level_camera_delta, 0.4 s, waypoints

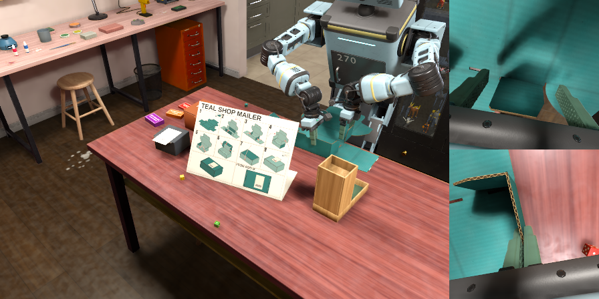R 354 946 1372, 14 98 -17, -62 -5 -78, 2. L 523 965 1476, -1 100 -1, 62 1 79, 100. Base. Camera 1006, -2 58 82, 100 3 0

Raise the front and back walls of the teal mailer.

R498503498499500501498 L511500491500500500500 B500500500
